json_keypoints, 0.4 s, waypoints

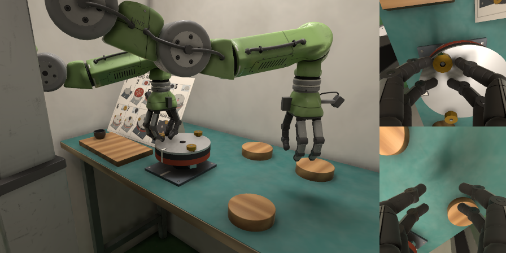R 372 -429 140, 0 0 -100, -84 -55 0, 49, tips 18 -33 147, 18 33 146, -18 33 147, -18 -32 147. L 361 -15 109, 0 0 -100, 93 -36 0, 33, tips 18 25 145, 18 -24 146, -18 -15 143, -18 15 142. Base. Camera -303 -528 406, 81 50 -30, 52 -85 -2
{"right": {"points": [372.5, -428.8, 260.2, 401.4, -409.7, 140.2, 343.5, -447.8, 140.2], "thumb": [18.3, -32.5, 146.7], "index": [18.4, 32.8, 146.2], "middle": [-18.4, 32.6, 146.7], "ring": [-18.4, -32.4, 146.8]}, "left": {"points": [361.0, -14.3, 229.5, 385.7, -24.1, 109.4, 335.9, -5.0, 109.5], "thumb": [18.5, 25.4, 145.4], "index": [18.4, -23.9, 146.0], "middle": [-18.4, -15.4, 142.8], "ring": [-18.4, 15.2, 142.5]}, "base": [0.0, 0.0, 0.000]}

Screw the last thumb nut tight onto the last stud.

{"right": {"points": [372.0, -428.6, 260.7, 401.4, -409.1, 140.8, 343.1, -447.4, 140.5], "index": [18.4, 33.1, 146.2], "middle": [-18.4, 33.0, 146.8], "ring": [-18.4, -32.8, 146.9]}, "left": {"points": [375.8, -11.7, 229.1, 399.1, 4.4, 109.2, 353.2, -27.6, 109.1], "thumb": [18.5, 27.0, 145.8], "index": [18.4, -24.8, 146.0], "middle": [-18.4, -25.5, 146.8], "ring": [-18.4, 24.6, 146.0]}, "base": [0.2, 0.1, 0.000]}
